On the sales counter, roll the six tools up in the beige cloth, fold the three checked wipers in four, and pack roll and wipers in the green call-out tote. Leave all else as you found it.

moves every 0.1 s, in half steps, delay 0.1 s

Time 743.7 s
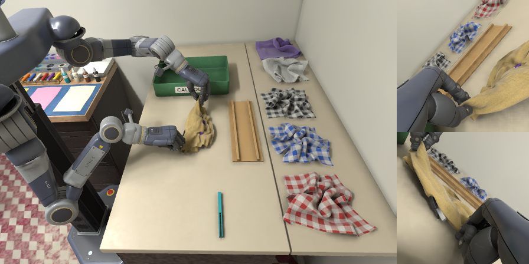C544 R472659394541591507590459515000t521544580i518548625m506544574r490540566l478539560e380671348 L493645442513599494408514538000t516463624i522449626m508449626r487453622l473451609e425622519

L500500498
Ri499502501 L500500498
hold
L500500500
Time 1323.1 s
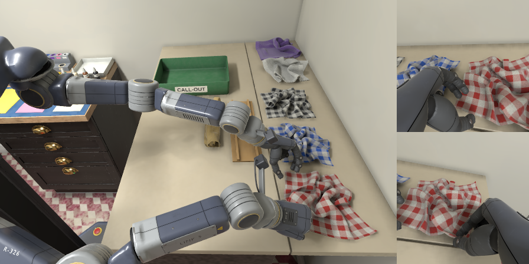C544 R549654327515590542596497473000t516538626i517552626m506545563r490543555l478542551e442616282 L554650357521589460410502456039t515480625i524426626m506426626r490460566l479461560e449609405

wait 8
L496500502
L496502500
L498506500500498500500
L500508500
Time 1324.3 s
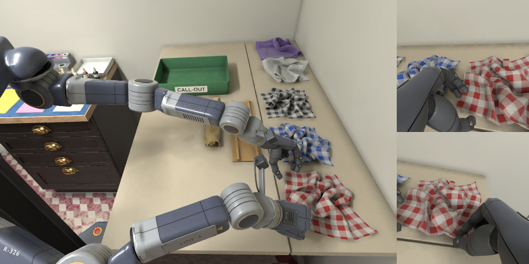C544 R549654327515590542596497473000t516538626i517552626m506545563r490543555l478542551e442616282 L555650357521589460410502456040t515480624i524426626m506426626r490460566l479461560e449609404

L500510498
L500510498500500498500
L502512500
L502510500
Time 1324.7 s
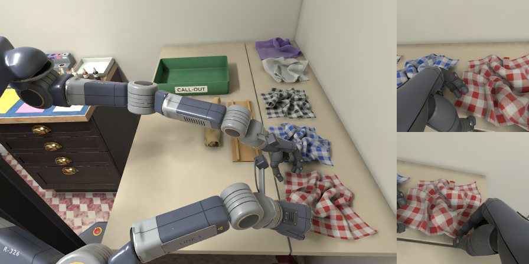C544 R549654327515590542596497473000t516538626i517552626m506545563r490543555l478542551e442616283 L556652357522589460410502456040t515481624i524426626m506426626r490460566l479461560e449609402

L498510500
L498508500
L498506500
L496506502
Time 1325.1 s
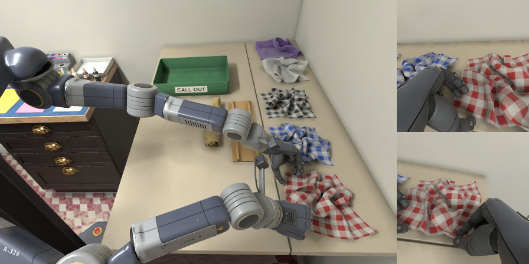C544 R549654327515590542596497473000t516538626i517552626m506545563r490543555l478542551e442616282 L557655356522589460410502456040t515481624i524426626m506426626r490460566l479461560e449610399

L496504502
L496504502
hold
L494500502
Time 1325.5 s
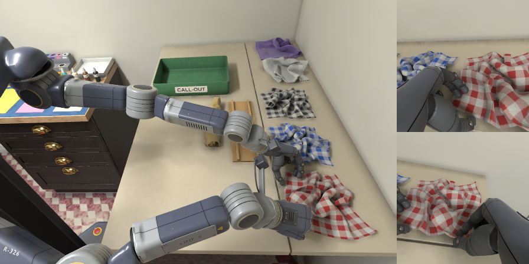C544 R549654327515590542596497473000t516538626i517552626m506545563r490543555l478542551e442616282 L557657356522589460410502455040t515481624i524426626m506426626r490460566l479461560e449610398

L494500502
hold
hold
Lm500500499
hold
L494500502
L494500502
Lm501500501
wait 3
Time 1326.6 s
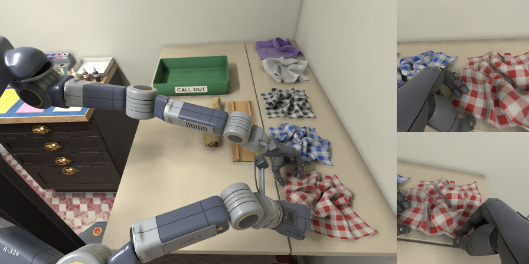C544 R549654327515590542596497473000t516538626i517552626m506545563r490543555l478542551e442616283 L557657357523589460411503455040t515480624i524426626m507426625r490460566l479461560e449610398

L494502500m499500500
hold
L494502500m499499501
L496504500
hold
R498500502
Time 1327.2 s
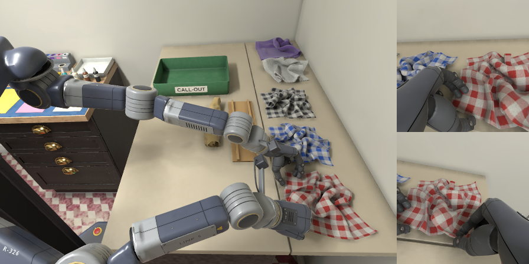C544 R549653327515590542596497473000t516538626i517552626m506545563r490543555l478542551e442616283 L557657356523589460411503455039t515480624i524426626m506427625r490460566l479461560e449610397

hold
hold
hold
Lt500496500i500505500m500503501
Lt500495500i500506500m500504501
